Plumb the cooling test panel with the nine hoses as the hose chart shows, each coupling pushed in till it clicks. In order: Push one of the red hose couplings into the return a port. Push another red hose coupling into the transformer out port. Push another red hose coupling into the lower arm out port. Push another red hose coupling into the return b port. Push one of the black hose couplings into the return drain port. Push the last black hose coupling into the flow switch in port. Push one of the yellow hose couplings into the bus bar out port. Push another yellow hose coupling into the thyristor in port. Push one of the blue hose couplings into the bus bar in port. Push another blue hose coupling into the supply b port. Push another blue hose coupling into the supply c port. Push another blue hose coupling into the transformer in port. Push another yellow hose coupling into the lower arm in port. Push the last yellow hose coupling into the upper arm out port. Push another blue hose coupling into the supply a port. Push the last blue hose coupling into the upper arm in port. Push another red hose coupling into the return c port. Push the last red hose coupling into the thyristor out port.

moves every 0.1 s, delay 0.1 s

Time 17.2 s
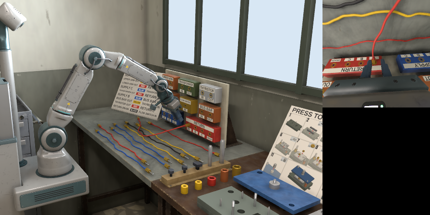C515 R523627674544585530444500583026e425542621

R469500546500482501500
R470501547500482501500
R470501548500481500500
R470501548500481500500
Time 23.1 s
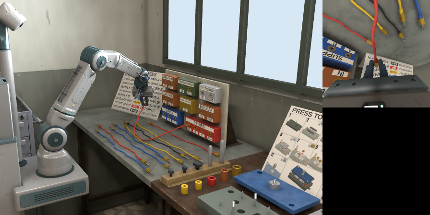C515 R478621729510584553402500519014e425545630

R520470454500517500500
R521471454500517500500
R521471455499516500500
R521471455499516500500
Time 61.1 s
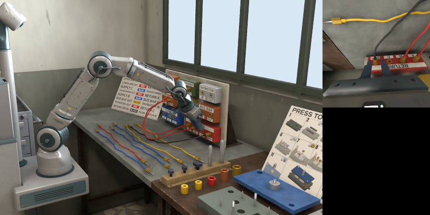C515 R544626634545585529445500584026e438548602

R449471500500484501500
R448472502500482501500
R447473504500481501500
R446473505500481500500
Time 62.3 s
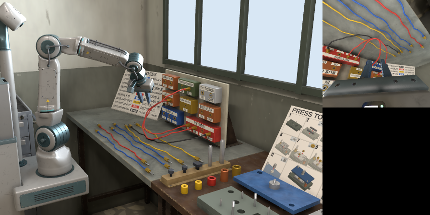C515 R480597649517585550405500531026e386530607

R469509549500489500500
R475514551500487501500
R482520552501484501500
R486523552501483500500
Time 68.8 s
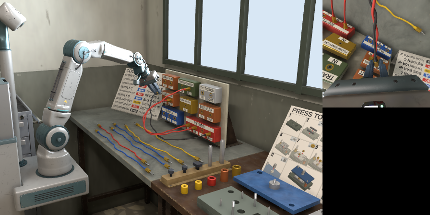C515 R497601708554579528421535551015e408537627

R507506453495519495500
R506508450495519496500
R509511451495518496500
R514514456495516496500
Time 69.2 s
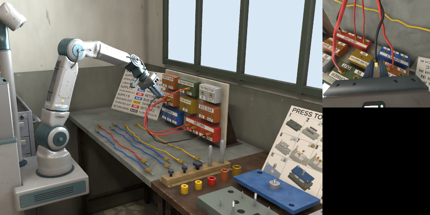C515 R501602690564576507440544567015e403535625

R522517471496512498500
R527519486497507499500
R530519498
R528517503
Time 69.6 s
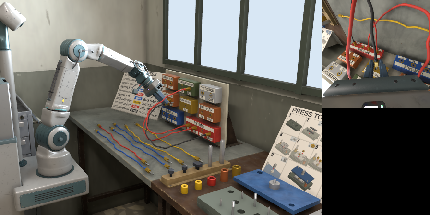C515 R509609677567574492454550574015e407537628

R517510503
R506503502
hold
hold
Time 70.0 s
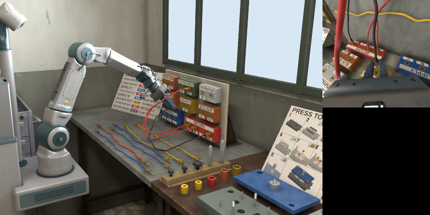C515 R517614678567574491455550574015e412540632

R500500500500501500500
R500500499
hold
hold
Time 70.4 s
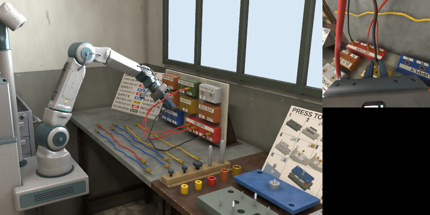C515 R516613678567573491455550574015e412540632

hold
R508498503
R515497506
R517498508
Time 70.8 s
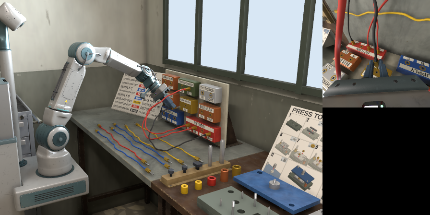C515 R517613678567573491455550574015e413540633

R514499508
R512499508
R513500508
R515500508
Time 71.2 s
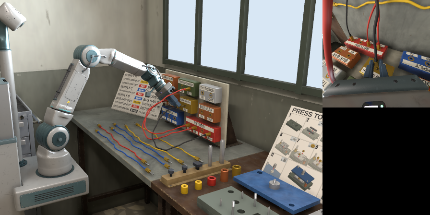C515 R524613682567573491455550574015e418543636

R516500509
R517501510
R517501510
R513501507
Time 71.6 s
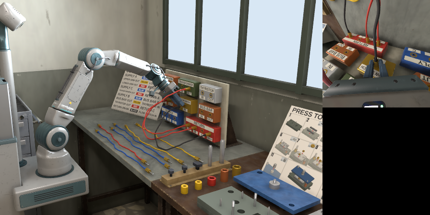C515 R528612684567574490455550574015e422547639

hold
R505501502
R501501500
R500500499
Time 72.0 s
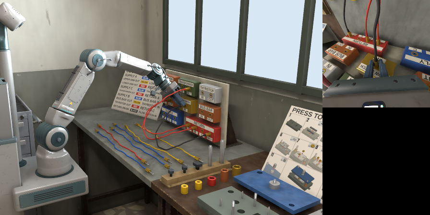C515 R529612685566574489455550574015e423548640

hold
R500500500
hold
R500500500500499500514
R500500500500499500511
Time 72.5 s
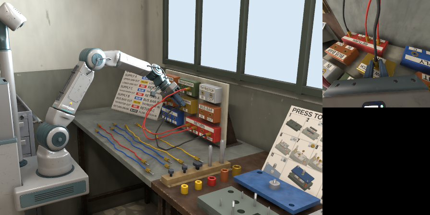C515 R529613685567574490455550574015e422547639

hold
hold
R498499499
R488492498
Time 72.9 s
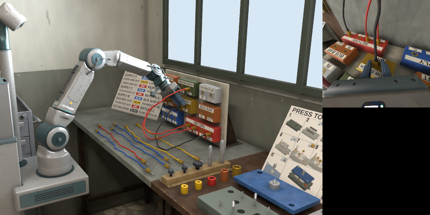C515 R529613685567574491455550574026e422547639

R476484497
R467479497501499500500
R464479499501498500500
R459481504502495501500
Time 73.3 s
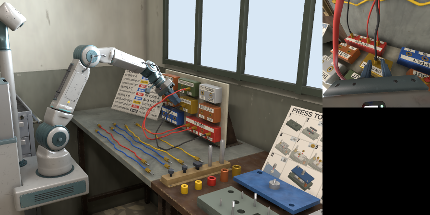C515 R523608684567574491455550574026e415542635

R457482506503493502500
R467476493505499504500
R483469477506507504500
R500467464506514504500
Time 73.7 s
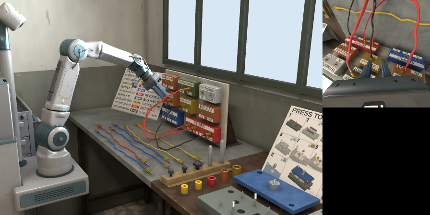C515 R505599684566575499449546573026e404536626

R510468459505518503500
R515471458504519503500
R516475458504519503500
R517482458505519502500
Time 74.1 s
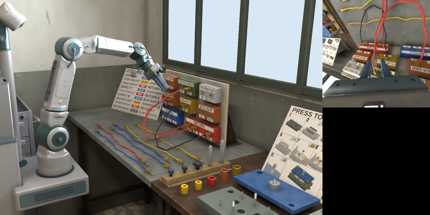C515 R507586669561579491465537586026e402534620

R518489458505519502500
R520498458504519502500
R521506458504519502500
R523517458505519502500
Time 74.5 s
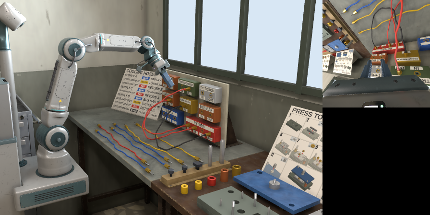C515 R514580651554582480489530595026e406535620

R524524458505519502500
R524531460505518502500
R523535463504517502500
R522538465504517501500
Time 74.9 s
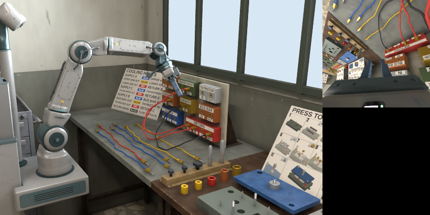C515 R524590634545585473514523596026e414538621

R521538467505518500500
R519537470505518499500
R516534473505519498500
R513530479504519497500
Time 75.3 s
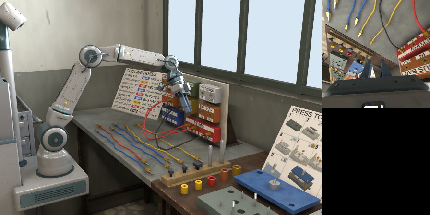C515 R533605620537587468538517591026e425543623

R510527482504519496500
R507523487503518495500
R505522489502518495500
R504522491501518494500
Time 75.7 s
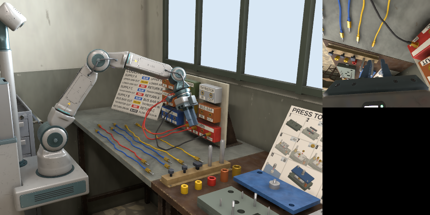C515 R537617612532587464562510578026e433548625

R503523490501518494500
R502528488501517494500
R503533487501515495500
R503536487500510497500
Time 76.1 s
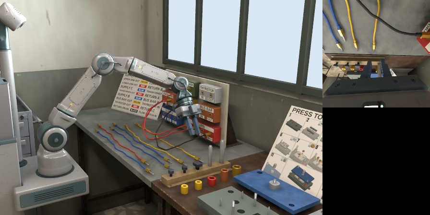C515 R539627608529586457580502560026e437552629

R502534487
R500522491
hold
R500500500
